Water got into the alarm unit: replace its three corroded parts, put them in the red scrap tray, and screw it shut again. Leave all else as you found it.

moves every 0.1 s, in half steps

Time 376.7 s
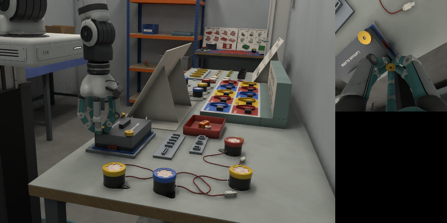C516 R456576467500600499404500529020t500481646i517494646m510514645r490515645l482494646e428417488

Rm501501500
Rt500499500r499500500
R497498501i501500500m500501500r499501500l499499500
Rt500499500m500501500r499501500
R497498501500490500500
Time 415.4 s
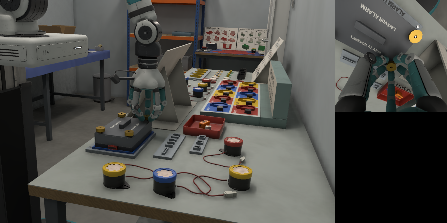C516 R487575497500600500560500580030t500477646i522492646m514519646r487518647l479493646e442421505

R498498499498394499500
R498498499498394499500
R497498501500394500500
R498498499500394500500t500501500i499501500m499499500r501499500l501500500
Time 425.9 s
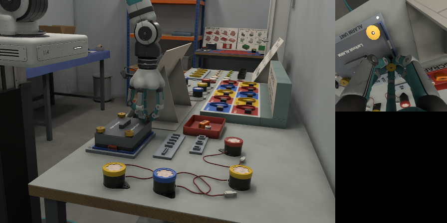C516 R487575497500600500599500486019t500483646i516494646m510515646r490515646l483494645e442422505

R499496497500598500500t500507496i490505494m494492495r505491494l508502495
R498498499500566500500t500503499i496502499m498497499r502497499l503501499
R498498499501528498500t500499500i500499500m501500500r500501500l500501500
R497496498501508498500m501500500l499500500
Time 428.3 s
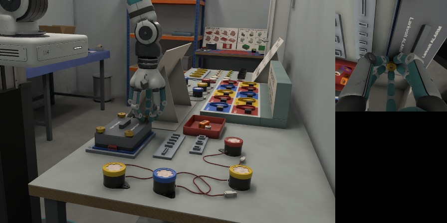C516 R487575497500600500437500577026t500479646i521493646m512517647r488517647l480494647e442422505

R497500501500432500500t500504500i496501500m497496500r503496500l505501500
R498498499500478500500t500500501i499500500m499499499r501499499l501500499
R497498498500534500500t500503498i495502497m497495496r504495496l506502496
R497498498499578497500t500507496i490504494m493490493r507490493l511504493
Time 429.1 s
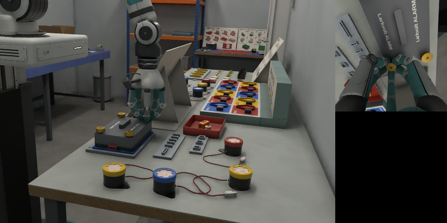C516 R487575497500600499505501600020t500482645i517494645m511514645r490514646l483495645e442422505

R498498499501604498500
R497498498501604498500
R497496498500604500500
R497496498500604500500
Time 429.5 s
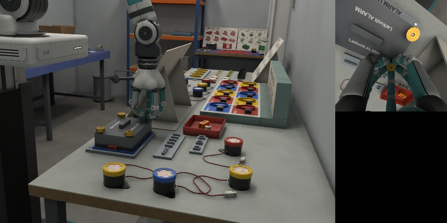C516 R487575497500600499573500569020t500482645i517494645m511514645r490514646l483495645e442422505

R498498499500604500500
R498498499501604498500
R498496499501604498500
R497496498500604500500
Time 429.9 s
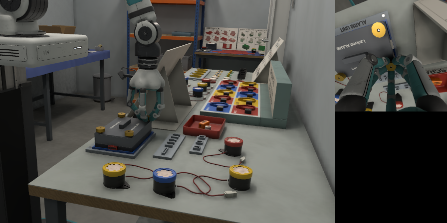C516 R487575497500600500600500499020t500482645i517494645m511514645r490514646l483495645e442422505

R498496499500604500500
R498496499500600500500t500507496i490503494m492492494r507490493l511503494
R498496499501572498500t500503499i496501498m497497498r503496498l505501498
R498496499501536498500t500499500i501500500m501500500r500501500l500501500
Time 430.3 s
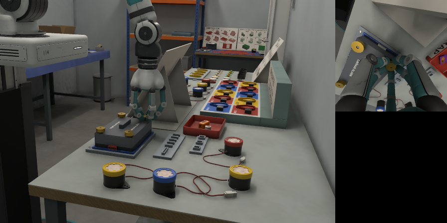C516 R487575497500600500582500443021t500481646i518494646m511514646r490515646l483494646e442422505

Rl499500500
R498498499500502500500m500501500r499500500
Rt500500499i501500499r499500499l499500499
Rt500499499m500502499r499501499l499499499
R498498499500496500500t500498500i502500500
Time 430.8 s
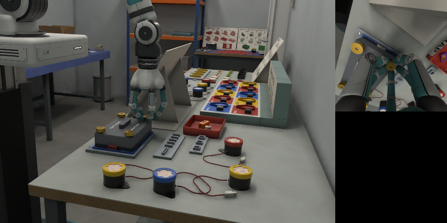C516 R487575497500600500581500441024t500479645i520493645m512516645r489516646l481494645e442422505

R497498498500464500500i501500500m501501500
R496498499500424500500r499501500l499500500
R497498501500402500500i501500501m501502501r498502501l498500501
R498498499500396500500
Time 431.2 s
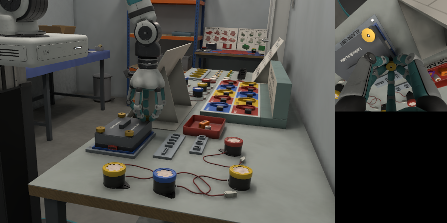C516 R487575497500600500600500492028t500478646i521493646m513517646r487518646l480494646e442422505

R498498499500394500500t500499501i501499501m501502501l498499501
R498498499500394500500i501499501
R498498499500394500500
R497498498500394500500i501500500
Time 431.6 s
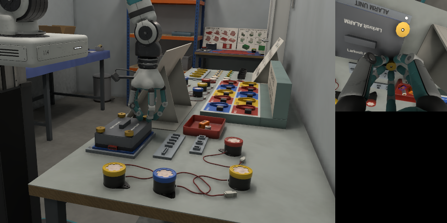C516 R487575497500600500576500565030t500477647i522493647m514518646r487518646l478493646e442422505

R497500498500394500500
R498498499500394500500
R498498499500394500500
R498498499498394499500
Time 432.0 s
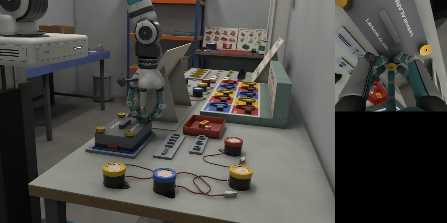C516 R487575497500600500509500600030t500477647i522493646m514518646r487518646l478493646e442422505

R497498501498394499500
R497498501500394500500t500501500i499500500
R498498499500394500500t500505500i496501500m497497500r502497500l504501500
R498500496500398500500t500505500m497496500r503496500l504502500
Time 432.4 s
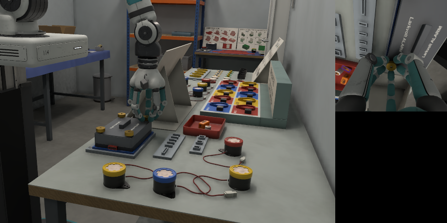C516 R487575497500600500436500577026t500480647i520493647m512517647r487517647l480493647e442422505

R497498498500432500500t500505500i496502500m497496500l504502500
R498498499500480500500t500502499i498501499m499498499r501498499l502501499
R497498501500534500500t500505497i494502496m496494496r505494496l507502496
R498498499500576500500t500507496i491503495m494491494r507492494l510503495
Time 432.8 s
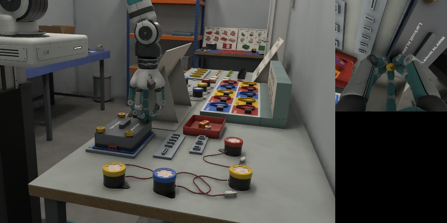C516 R487575497500600500435500576021t500482646i517494645m512515646r489515646l482494646e442422505

R498498499500598500500t500507496m493492494r507492494l510503495
R498498499500604500500t500508496i491504495m492491494r507491494l511503494
R498496499500604500500t500509495i489504494m491491493r507490493l512503493
R498496499501604498500i489505494m490490493r507489493
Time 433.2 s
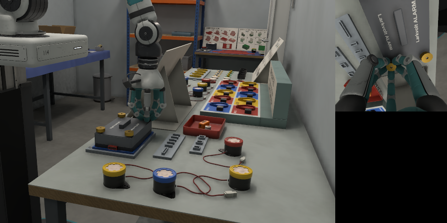C516 R487575497500600500505500600020t500483646i517494645m512514646r490515645l483495645e442422505

R498496499499604497500l512502493
R498496499500604500500
R498496499500604500500
R498498499500604500500
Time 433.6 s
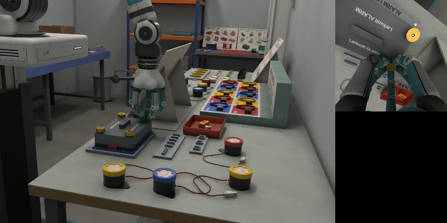C516 R487575497500600499573501569020t500483646i516494645m511514646r489514645l483495645e442422505

R498498499501604498500
R499496497501604498500
R499496497500604500500m490491493
R499496497500604500500
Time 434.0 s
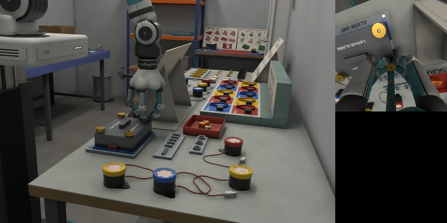C516 R487575497500600500600500500020t500483646i516494645m511514646r489514645l483494645e442422505

R498496499500604500500
R498496499499602497500t500508496i491504495m491492494r507492495l510502495
R499496497499572497500t500503498i496502498m496497498r503496498l505501498
R499496497500534500500t500499500i501500500m501500500r500500499l500500499
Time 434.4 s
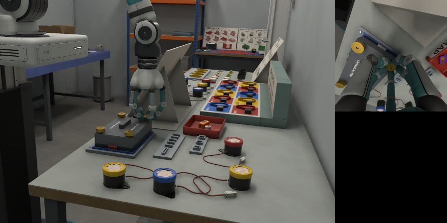C516 R487575497500600499582499443021t500482646i517494645m511515646r489515646l482494646e442422505

R499498497500510500500r500500499l499500500
R498498499500502500500i501500500m500501500r500501500
Rt500500499m500501499r499501500
Rt500498499i502500499m501502499r498502500l498499499
R497498498500498500500m501502500
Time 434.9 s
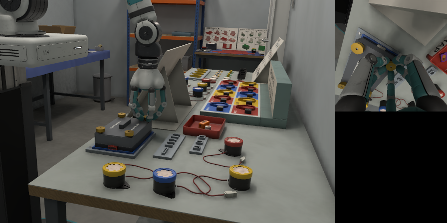C516 R487575497500600499581500441025t500480646i519493645m512516645r488516645l481494646e442422505

R497498498500466500500t500499500i501500500r500501500
R497498498500424500500t500499501i501500501r500501501l499500501
R498498499500400500500t500499501i501500502m500501501
R498500499500394500500t500499501i502500501m501502501r499501501l499500501
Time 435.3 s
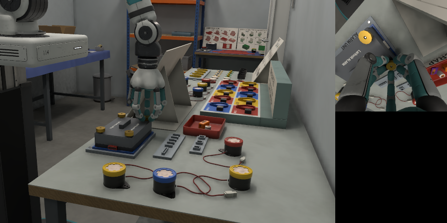C516 R487575497500600499596500473028t500478646i520493646m513517646r487518646l479493645e442422505

R497500501500394500500t500499500
R497498501500394500500
R498498499500394500500r500501500
R498498499500394500500l499500501
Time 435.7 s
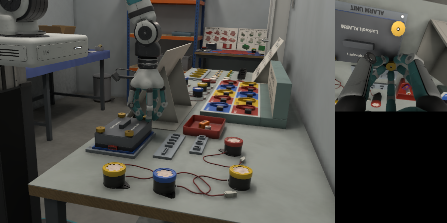C516 R487575497500600500582500557030t500477646i522493646m514519647r486518646l479493646e442422505

R497500498499394502500
R497498498499394502500
R498498499500394500500
R498498499500396500500
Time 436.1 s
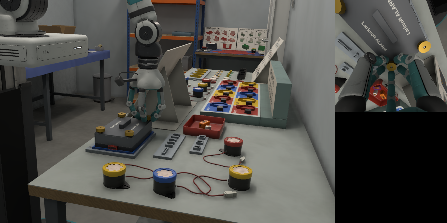C516 R487575497500600500518500598031t500477646i522493646m514519647r487519646l478493647e442422505

R498500499500396500500
R498500499500394500500i499500500m499499500r500499500l502500500
R498498499500394500500t500504500i496501500m497496500r502497500l505501500
R496498499500398500500r503496500l506502500
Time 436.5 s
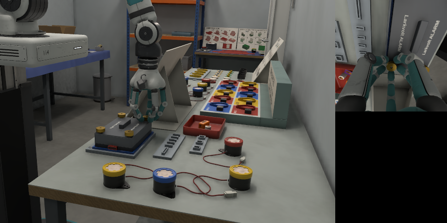C516 R487576497500600500445500583028t500478646i521493646m513518647r487518646l479493647e442422505

R496498499500432500500t500504500i495501500m497496499r503496500
R498498499500478500500t500501499i498501499r501498499l503501498
R498498499500532500500t500504498i494502496m495494496r504495496l508503495
R498498499501576498500t500506496i490503494m493491494r506492494l511504493
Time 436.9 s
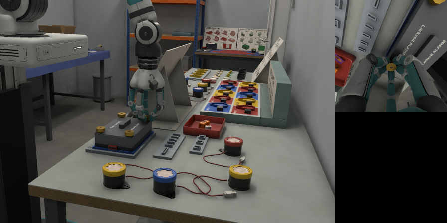C516 R487576497500600499429500571022t500481646i518494646m511515647r489515646l482494647e442422505

R498498499501600498500t500506497m493491494r506491495l511504494
R498496499500604500500t500507496i489505494m492490493r506490494l512504493
R498496499500604500500i488505494m492489493r506489494l514505493
R498496499500604500500t500508496i488506493m491489492r507489493l514505492
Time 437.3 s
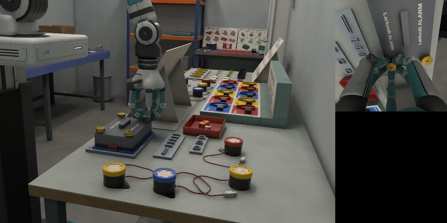C516 R487576497500600500495500600020t500482645i517494645m511514646r490515645l483494646e442422505

R498496499500604500500r506489493
R498498499500604500500
R498498499501604498500m491489493
R498496499499604497500
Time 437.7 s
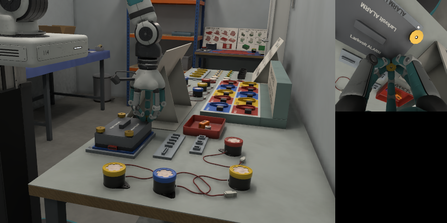C516 R487576497500600500566500575019t500482645i517494645m511514646r490515645l484494646e442422505

R498496499500604500500
R498496499500604500500
R498496499500604500500
R498496499501604498500
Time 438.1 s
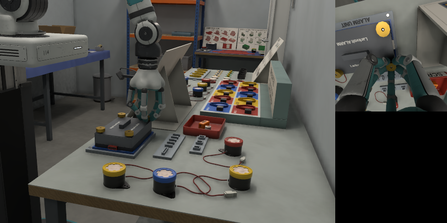C516 R487576497500600499600500509019t500482645i517494645m510514646r490515645l483494646e442422505

R498496499501604498500
R498496499500602500500t500507497i490506494m493490494r505490495l512505494
R498498499500572500500t500503499i496502498m497496498r502496498l505502498
R498498499500534500500t500499500i500499500m500501500r500500499l500500499
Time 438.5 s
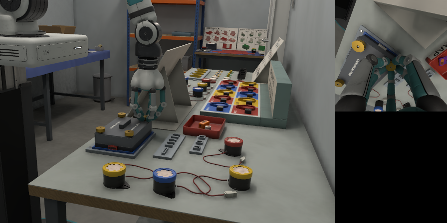C516 R487576497500600500583500445020t500482646i517494646m511514646r489515646l483494647e442422505

R498496496500510500500i501500500r500501500l500500499
Ri501500500m500501500l500500499
R498498499t500500499m500501500r499501500l499500500
Rt500499499i501500499m501501499l498500500
R498498499500498500500
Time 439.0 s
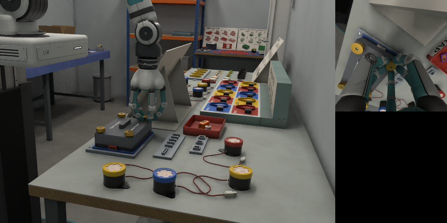C516 R487575497500600500581500441024t500479645i519493646m512516646r488516646l481493646e442422505

R497498498500466500500t500499500m501501500
R497498498500424500500
R496500499500400500500
R497500501500394500500
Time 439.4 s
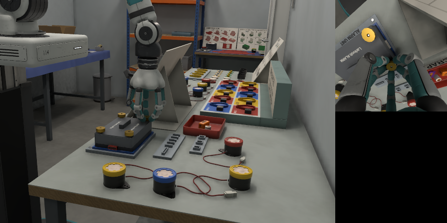C516 R487576497500600499600500492026t500479645i520493645m512517646r488517646l480493646e442422505

R498498499500394500500t500501500
R498498499500394500500t500499500i501500500m501501500r499501500l498499500
R498498499500394500500t500498501i502500501m501502500r498502500
R497498501500394500500r498502501l498500500
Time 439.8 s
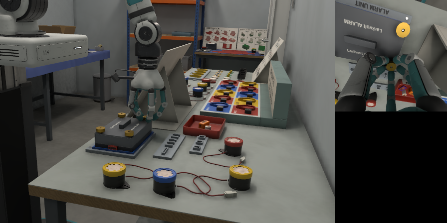C516 R487576497500600500576500565028t500478646i521493646m513518646r487518646l479492646e442422505

R498498499500396500500
R498500499500396500500
R498500499500394500500
R498498499500394500500
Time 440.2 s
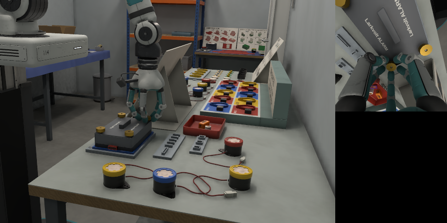C516 R487576497500600500509500600030t500477646i522493646m513519646r486519647l478493646e442422505

R498498499500394500500
R497498498500394500500r501499500
R496498499500394500500t500503500i497501500m498497500r503497500l504501500
R497498501500398500500t500504500i496502500r503496500
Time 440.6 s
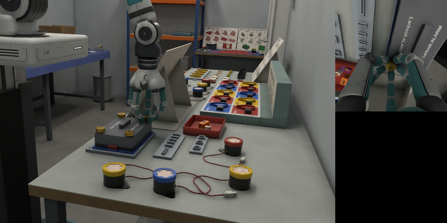C516 R487576497500600500437500578027t500479646i521493646m513518646r488517647l479493646e442422505

R498498499500432500500m498497500r503496500l504501500
R498500499500478500500t500504500i496501500m498496500r502497500l504501500
R498500499500534500500t500502499i496501498m498497498r503496497l504501498
R498498499500578500500t500505497i491503495m495493495r506491494l509503495
